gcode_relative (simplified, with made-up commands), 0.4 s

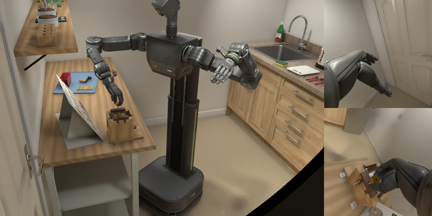R 472 -20 188, 0 0 -100, 3 100 0, 16, tips 11 24 104, 20 53 105, 5 52 105, -8 36 47, -18 35 43. L 390 502 450, 57 -25 -79, -79 -45 -42, 81, tips 13 10 103, 18 -89 104, 3 -90 105, -11 -90 102, -24 -88 86. Base. Camera 1412 1080 924, -68 -57 -47, -65 76 2

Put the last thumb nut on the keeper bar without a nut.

T1 G91 G1 X1.3 Y-1.6 Z-11.5 A0.1 B-1.4 C0.0 S0.5
T1 M100 (thumb) 0.9 0.0 0.1
